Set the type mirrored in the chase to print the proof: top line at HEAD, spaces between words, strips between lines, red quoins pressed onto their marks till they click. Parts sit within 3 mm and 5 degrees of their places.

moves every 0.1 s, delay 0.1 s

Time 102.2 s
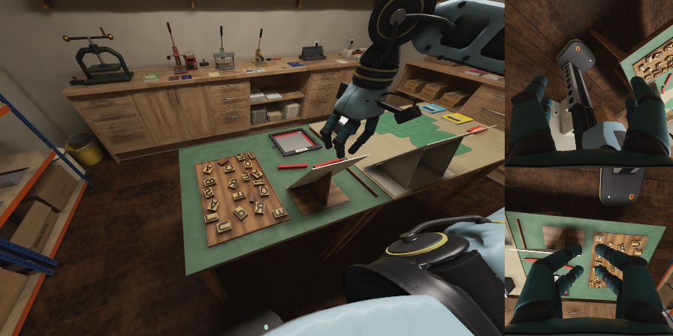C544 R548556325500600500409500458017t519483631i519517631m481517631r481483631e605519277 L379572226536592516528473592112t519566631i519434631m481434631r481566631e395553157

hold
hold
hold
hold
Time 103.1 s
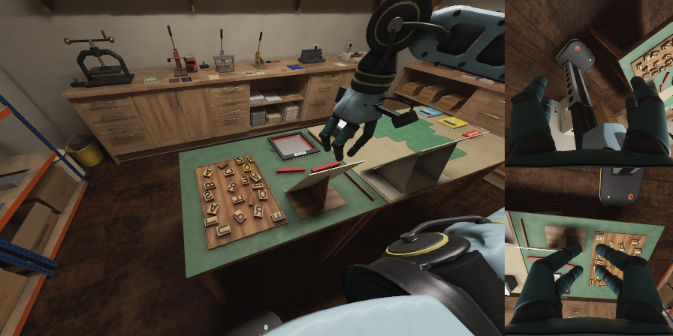C544 R549557326501600500409501458018t519483631i519517631m481517631r481483631e608519279 L380575227536592516528473592112t519566631i519434631m481434631r481566631e398552158

B502445498
B502446498
B502453498
B502465498
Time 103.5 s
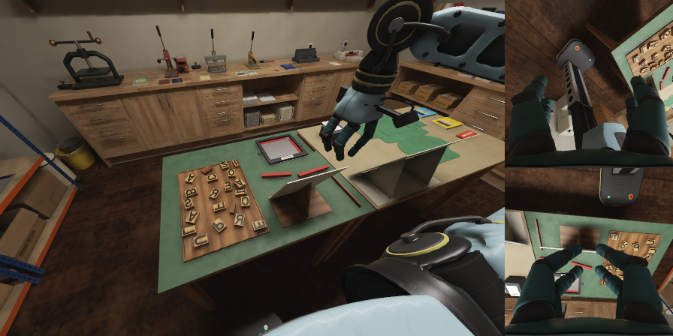C544 R548558325499600500409499458018t519483631i519517631m481517631r481483631e605519277 L379574226535592516528473592112t519566631i519434631m481434631r481566631e394552156

B501480499
hold
hold
hold
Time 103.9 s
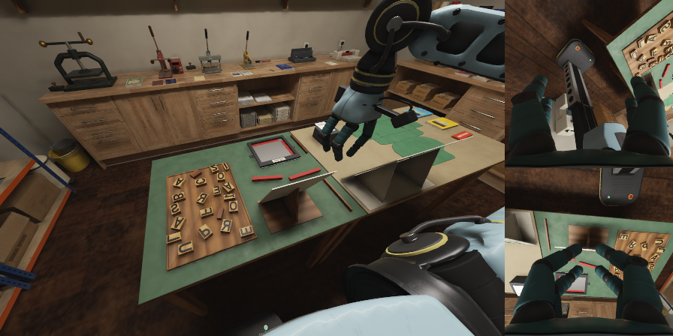C544 R547558325500600500409500458018t519483631i519517631m481517631r481483631e604518277 L378574226535592516528473592112t519566631i519434631m481434631r481566631e394552155

hold
hold
R504501502
hold
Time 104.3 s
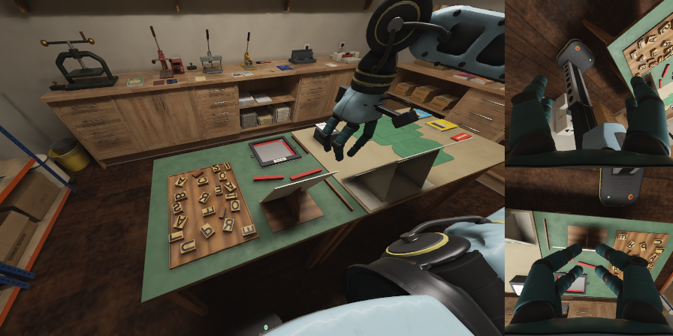C544 R548558325500600500409500458018t519483631i519517631m481517631r481483631e606519278 L379574226536592516528473592112t519566631i519434631m481434631r481566631e396552157

hold
hold
hold
hold
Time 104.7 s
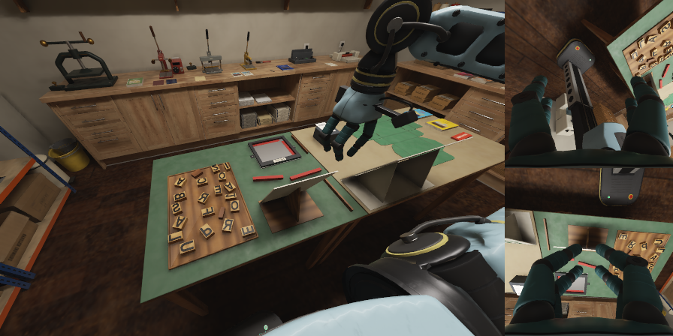C544 R548558326500600500409500458018t519483631i519517631m481517631r481483631e606519278 L379574226536592516528473592112t519566631i519434631m481434631r481566631e396552156

hold
hold
R499501500500500501500
R495503500499501504500
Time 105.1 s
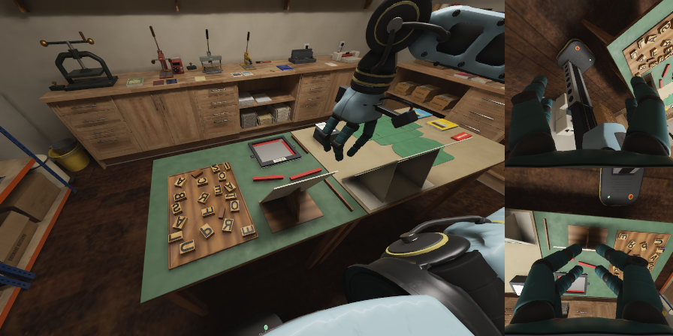C544 R548558326500600500409500458018t519483631i519517631m481517631r481483631e606519278 L379574226536592516528473592112t519566631i519434631m481434631r481566631e396552156

R489506502498502508500e501502501
R483510504497504513500e501502501
R475513506496506518500e501503501
R469514509495509524500e502506503
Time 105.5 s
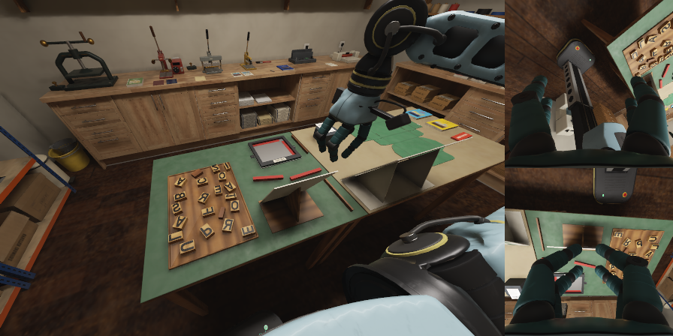C544 R545560326493600498409493460018t519483631i519517631m481517631r481483631e606519278 L379574226536592516528473592112t519566631i519434631m481434631r481566631e396552156

R463514512493513529500e503509504
R459512517492517533500e504510504
R457510524491523536500e504511504
R458507533490529539500e504512504
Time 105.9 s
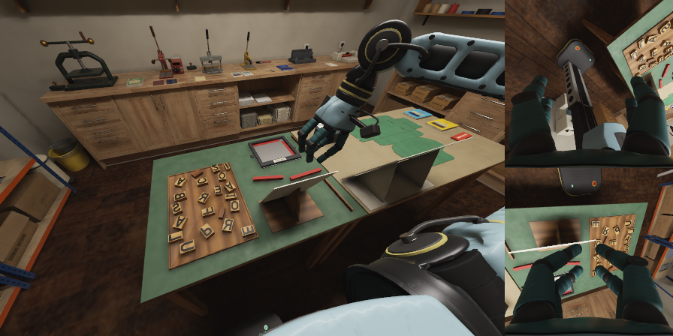C544 R533564330464593494411464473018t519483631i519517631m481517631r481483631e606521279 L379574226536592516528473592112t519566631i519434631m481434631r481566631e396552156

R464505545490536541500e505514504
R474505557489543541500e505514504
R490509570488550540500e505515504
R510517580486557538500e505515503
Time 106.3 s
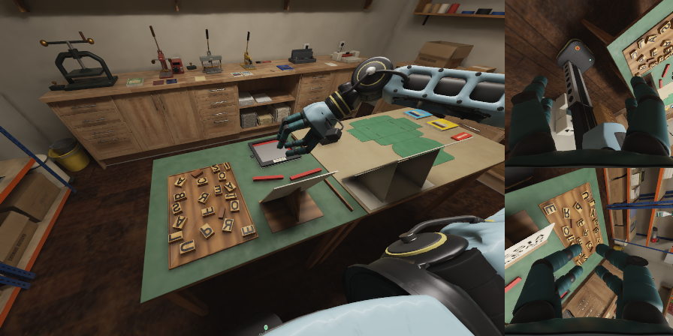C544 R519566343427568504432427509018t519483631i519517631m481517631r481483631e608525281 L379574226536592516528473592112t519566631i519434631m481434631r481566631e396552156

R533528586485564534500e505516503
R556538586485569530500e505515502
R574545579486572526500
R585545566487573522500e504518504
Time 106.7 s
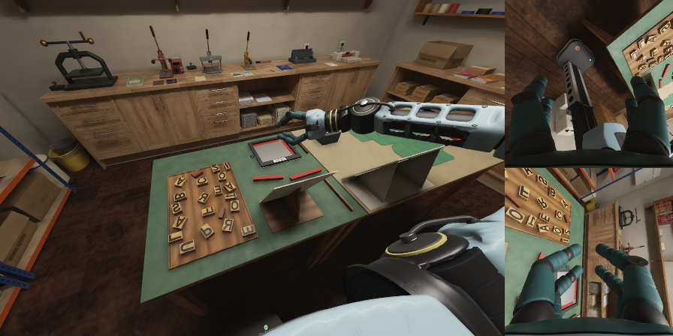C544 R525572371422540548488415551018t519483631i519517631m481517631r481483631e609531283 L379574226536592516528473592112t519566631i519434631m481434631r481566631e396552156

R587538550490571521500e503520506
R582523535495569521500e501519508
R574507521501566522500e500522510
R566493508506563524500e499523511
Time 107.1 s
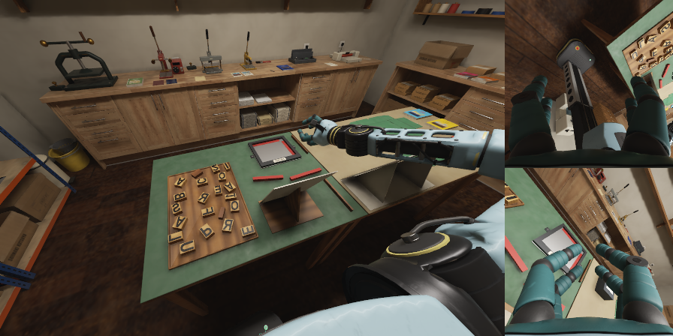C544 R553585392469535589551427546018t519483631i519517631m481517631r481483631e610537285 L379574226536592516528473592112t519566631i519434631m481434631r481566631e396552156

R562484495509561524500e499524510
R563481485510561521500e498527512
R570485476503562515500
R578497468485561508500
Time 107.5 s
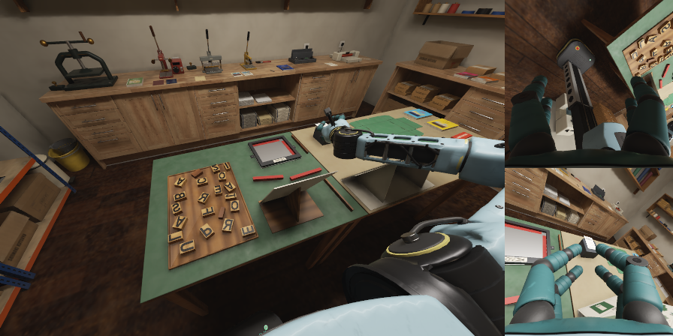C544 R576581393526527593583445492018t519483631i519517631m481517631r481483631e610543288 L379574226536592516528473592112t519566631i519434631m481434631r481566631e396552156

R574513465463550506500
R557525467447531510500
R534529471443512517500e491526513
R514527476448497524500e491524512
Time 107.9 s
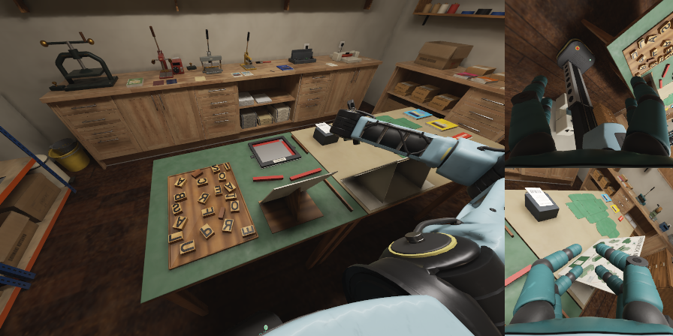C544 R601584383567552552573444461018t519483631i519517631m481517631r481483631e608552292 L379575226536592516528473592112t519566631i519434631m481434631r481566631e396552156

R501523480456488528500e492520510
R492518483464482531500e492516510
R487513486472479531500
R484508488479479529500
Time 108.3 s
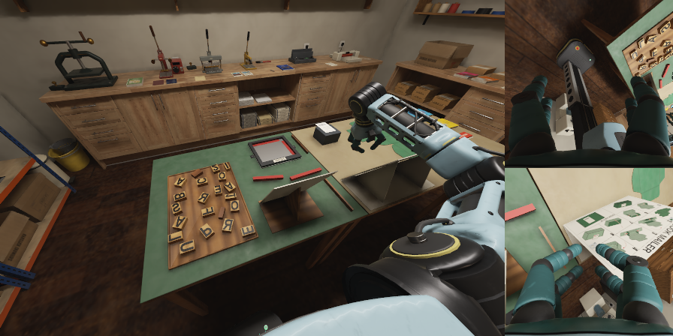C544 R603593375544588517590456497018t519483631i519517631m481517631r481483631e606558295 L379574226536592516528473592112t519566631i519434631m481434631r481566631e396552156

R484504490485481526500
R486501492489484522500
R489499494493487518500
R492499496496491513500
